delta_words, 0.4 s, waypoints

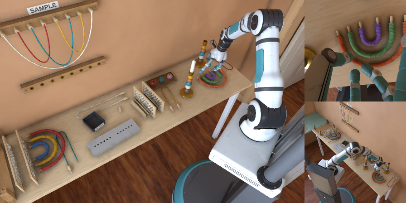R 434 1049 1135, -10 99 4, 82 11 -56, 22, tips 0 -19 147, 113 -37 129, 11 15 146, -11 15 146, -111 -36 131. Base. Camera 1178, 3 78 62, 100 -4 0

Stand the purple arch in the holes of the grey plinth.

R right 38 down 70 away 20 tipaway 2 cw 23 open 1t500500499i500500500m500501500r500500500l498499498
